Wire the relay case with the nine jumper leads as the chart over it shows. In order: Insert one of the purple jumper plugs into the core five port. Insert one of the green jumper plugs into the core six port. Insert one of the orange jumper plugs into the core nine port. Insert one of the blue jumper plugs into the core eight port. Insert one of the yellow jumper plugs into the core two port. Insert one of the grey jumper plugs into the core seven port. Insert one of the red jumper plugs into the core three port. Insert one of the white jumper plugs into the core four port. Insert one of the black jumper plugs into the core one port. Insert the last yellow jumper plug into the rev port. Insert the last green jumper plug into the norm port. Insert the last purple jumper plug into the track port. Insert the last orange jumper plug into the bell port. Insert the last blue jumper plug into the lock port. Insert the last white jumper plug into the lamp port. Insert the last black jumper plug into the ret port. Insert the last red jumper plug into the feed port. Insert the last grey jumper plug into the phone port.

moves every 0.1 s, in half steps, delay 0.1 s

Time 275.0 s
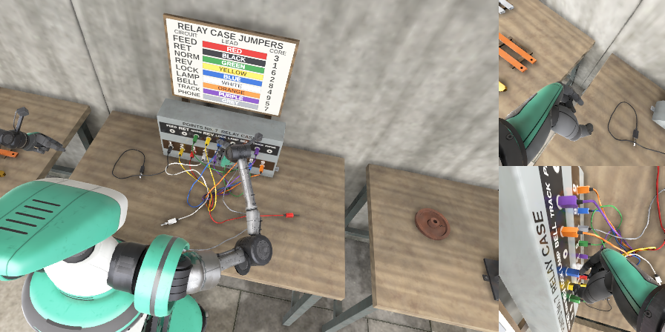C553 R500750455442527576530595489013t515528624i514569626m506543574r490540566l478539559e533744345 L346759446573567511554452430027t515483625i516424625m506457574r490460566l479461560e307748347

R501498516t500496500i502494498
R504500497502500500500t500491501i502500499
R509498472t500490500i502504499
R516488440500498500500t500492500i501505499
R519474415t500496500i499507500
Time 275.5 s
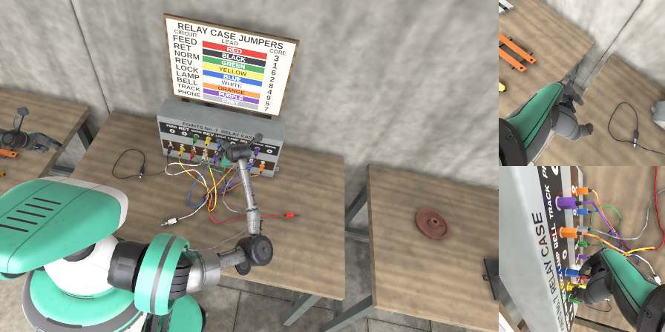C553 R500749453442528577530595488020t515521625i516569625m506543574r490540566l478539559e534744342 L345760447573567511554452431027t515483625i516424625m506457574r490460566l479461560e307748346

R508466407502492498500
R490472412501484492500i499503501
R479492439498474488500
R478512467497466484500
R478524482499464484500
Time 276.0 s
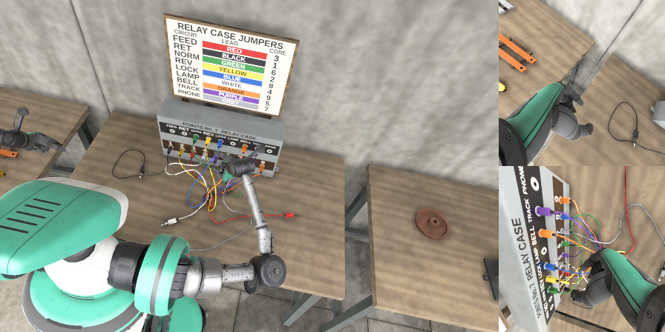C553 R500744433436531571535593492028t515517624i515576625m506543574r490540566l478539559e542739326 L346760447573567511554452430027t515483625i516424625m506457574r490460566l479461560e307748347

R479526484501464482500
R478526482501464482500
R476524482503464483500
R476524482505464483500
R476524482505464483500
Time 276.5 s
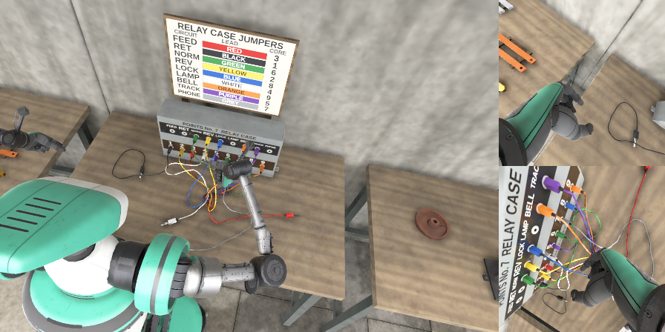C553 R494751427423541548550587506028t515517625i515577626m506543574r490540566l478539559e542739326 L346760447573567511554452430027t515483625i516424625m506457574r490460566l479461560e307748347

R476524482505464483500
R474524482507464484500
R474526482507464484500
R476526482508464486500
R474524482510466486500
